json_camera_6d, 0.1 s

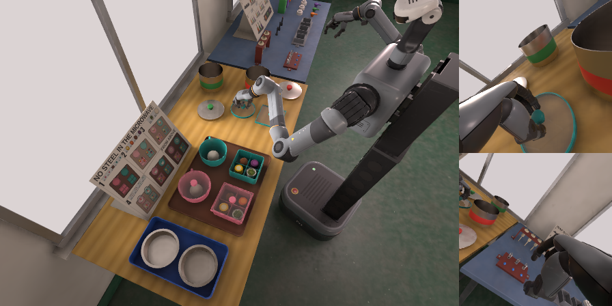R 574 -675 1397, -22 45 86, -90 -44 1, 26, tips 17 17 123, 26 76 125, 6 43 74, -13 41 66. L 76 -262 1370, 1 55 84, 94 29 -20, 29, tips 17 -24 124, 26 -70 125, 6 -69 125, -13 -40 66. Base. Camera 1026, -1 -56 -83
{"right": {"position": [0.574, -0.675, 1.397], "rotation": [-0.386, 0.774, -0.503, -0.897, -0.442, 0.008], "gripper": 0.026, "thumb": [0.017, 0.017, 0.123], "index": [0.026, 0.076, 0.125], "middle": [0.006, 0.043, 0.074], "ring": [-0.013, 0.041, 0.066]}, "left": {"position": [0.076, -0.262, 1.370], "rotation": [0.353, -0.783, 0.512, 0.936, 0.290, -0.201], "gripper": 0.029, "thumb": [0.017, -0.024, 0.124], "index": [0.026, -0.070, 0.125], "middle": [0.006, -0.069, 0.125], "ring": [-0.013, -0.040, 0.066]}, "base": [0.000, 0.000, 0.000]}

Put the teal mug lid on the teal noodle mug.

{"right": {"position": [0.574, -0.675, 1.397], "rotation": [-0.386, 0.773, -0.503, -0.897, -0.442, 0.008], "gripper": 0.026, "thumb": [0.017, 0.017, 0.123], "index": [0.026, 0.076, 0.125], "middle": [0.006, 0.043, 0.074], "ring": [-0.013, 0.041, 0.067]}, "left": {"position": [0.076, -0.263, 1.370], "rotation": [0.353, -0.783, 0.512, 0.936, 0.290, -0.201], "gripper": 0.021, "thumb": [0.017, -0.029, 0.124], "index": [0.026, -0.065, 0.125], "middle": [0.006, -0.064, 0.125], "ring": [-0.013, -0.040, 0.066]}, "base": [0.000, 0.000, 0.000]}
